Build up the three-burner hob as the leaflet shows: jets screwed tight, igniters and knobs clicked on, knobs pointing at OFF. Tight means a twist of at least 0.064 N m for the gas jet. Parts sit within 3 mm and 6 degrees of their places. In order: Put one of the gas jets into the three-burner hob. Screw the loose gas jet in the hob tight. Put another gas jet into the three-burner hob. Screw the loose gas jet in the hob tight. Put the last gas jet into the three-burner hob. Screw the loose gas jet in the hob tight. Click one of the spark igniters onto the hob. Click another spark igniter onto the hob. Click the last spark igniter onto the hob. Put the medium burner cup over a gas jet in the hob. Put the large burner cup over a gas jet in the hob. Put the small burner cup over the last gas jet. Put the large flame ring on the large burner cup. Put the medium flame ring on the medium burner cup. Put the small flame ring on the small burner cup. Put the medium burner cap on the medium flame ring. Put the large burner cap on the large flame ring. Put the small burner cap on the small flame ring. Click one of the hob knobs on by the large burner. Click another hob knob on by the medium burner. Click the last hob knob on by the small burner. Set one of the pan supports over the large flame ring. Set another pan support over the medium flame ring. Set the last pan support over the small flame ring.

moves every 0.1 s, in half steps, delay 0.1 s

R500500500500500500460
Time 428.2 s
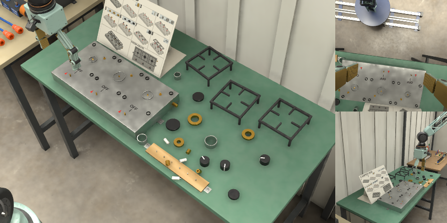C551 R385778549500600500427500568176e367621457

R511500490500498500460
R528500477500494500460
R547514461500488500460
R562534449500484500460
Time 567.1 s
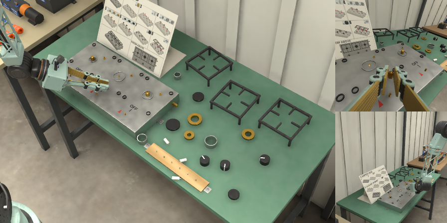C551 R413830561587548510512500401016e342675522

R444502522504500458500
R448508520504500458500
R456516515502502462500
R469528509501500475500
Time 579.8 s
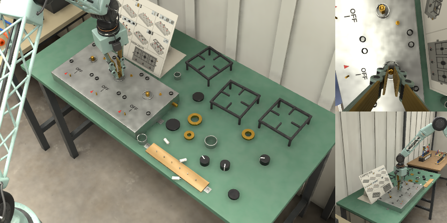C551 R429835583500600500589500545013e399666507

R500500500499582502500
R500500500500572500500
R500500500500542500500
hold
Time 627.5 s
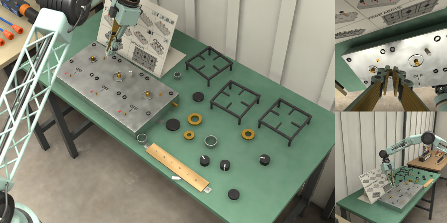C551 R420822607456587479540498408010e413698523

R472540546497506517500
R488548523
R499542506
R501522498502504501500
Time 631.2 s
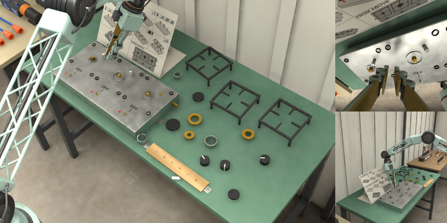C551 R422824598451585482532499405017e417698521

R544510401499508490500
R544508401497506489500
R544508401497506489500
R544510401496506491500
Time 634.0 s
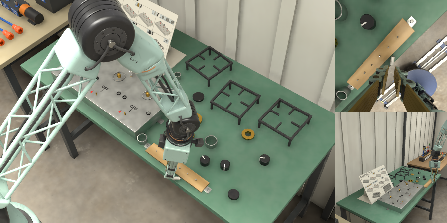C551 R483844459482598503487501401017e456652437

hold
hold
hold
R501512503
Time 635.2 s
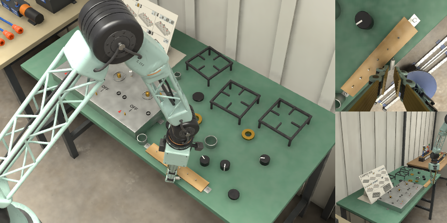C551 R483851460482598502487500401017e460657440

hold
hold
hold
hold
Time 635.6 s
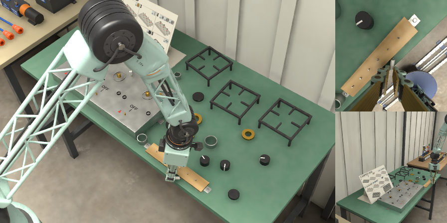C551 R483851460483599502487500401010e460657440

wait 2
R501476503
R502456513500504500500
R505460545500516500500
R512484580499530502500
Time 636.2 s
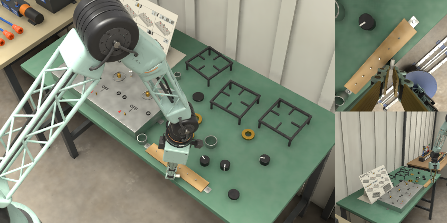C551 R483846461483599503486500401010e457653439

R512496599499536502500
R511498601502536501500
R511502596506536499500
R511510586506534499500
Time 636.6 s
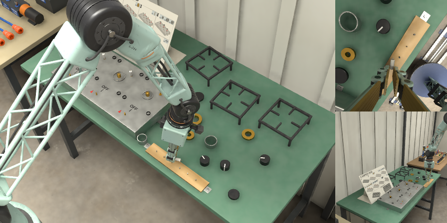C551 R485843479484599504463498407010e453655449

R508524559504522500500
R505536531504510500500
R502534508
R500520500
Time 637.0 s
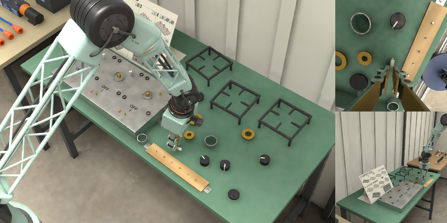C551 R487848493484598507448498414010e454660456

R501508498
hold
hold
R500500500500500500519
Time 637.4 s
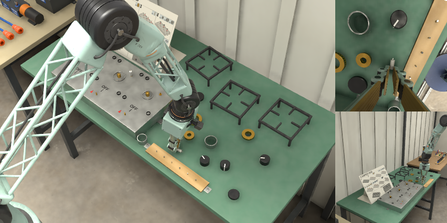C551 R487851493485598509448500415010e456661456

hold
hold
hold
R500498500
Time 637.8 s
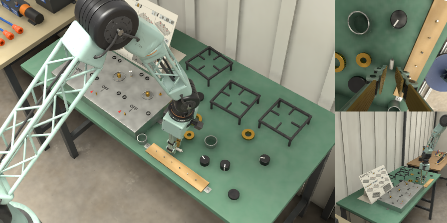C551 R487850493485598509448500415029e456661456

R501480498500500500503
R504462498500502500500
R504466498500516504500
R503488499498530511500
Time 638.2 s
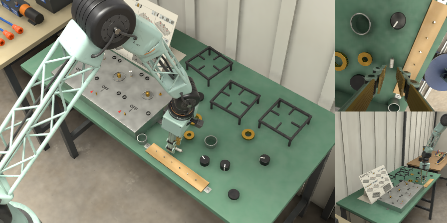C551 R487846493485598510447500415033e454659455

R503500499499536513500
R501498498499536513500
R501498498498536515500
R503500499496536514500
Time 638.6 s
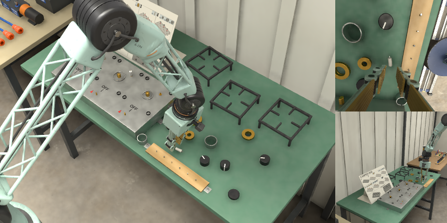C551 R488844492480597512428494430032e456659452

R503500499496536514500
R500498500496536514500
R503498499496536514500
R504496498496536514500
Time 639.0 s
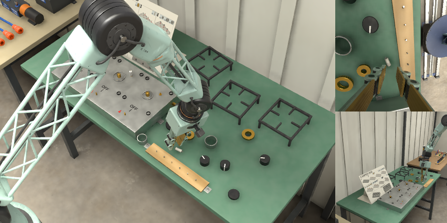C551 R488844492474595516413484453032e459661450

R504496498495534516500
R501498498495534516500
R501500498493534515500
R504498498493534515500
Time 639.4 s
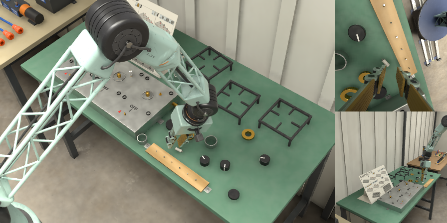C551 R489843492468593519406472478032e463663447

R503500499492534516500
R503500499491534518500
R501498498491534518500
R504498498492534516500
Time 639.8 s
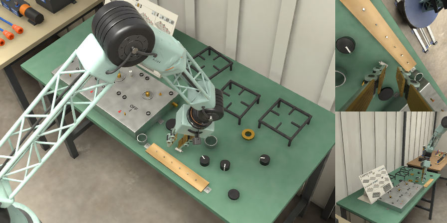C551 R489843492463590522408461504032e466666445

R504498498491532518500
R504500498491532518500
R503500499490532517500
R501498498489532519500
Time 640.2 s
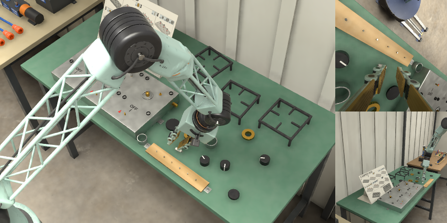C551 R490843491457587526418451530032e470669443

R503498499489532519500
R504500498489530519500
R502498497489530519500
R503500499487530520500
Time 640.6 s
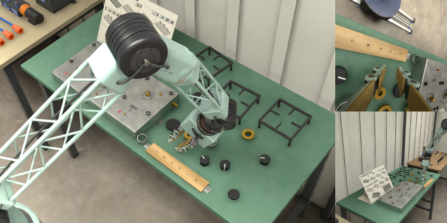C551 R490842491452583529435445552032e473672441

R501498498487530520500
R504498498487530520500
R504498498486530519500
R503500499485528521500
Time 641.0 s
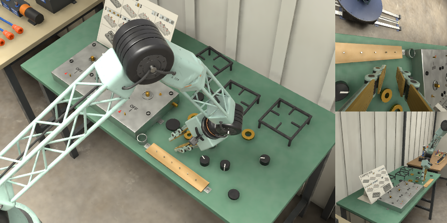C551 R491842490447579532458443571032e477675439

R503500499485528521500
R504500498485528521500
R501498498485528521500
R501500498485526521500
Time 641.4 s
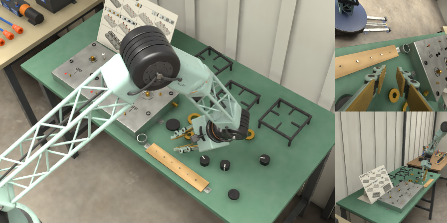C551 R492842490443574535483448584032e480679438

R502500497484526523500
R504500498484526523500
R503500499484526523500
R503500499484526523500
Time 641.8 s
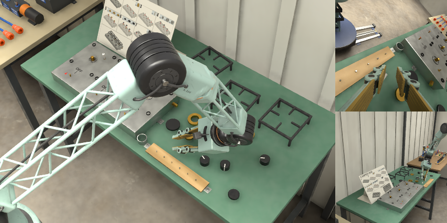C551 R492842489438569537508459591032e484684436

R503502499482526522500
R503502499481524523500
R501500498481524523500
R502502497481524523500
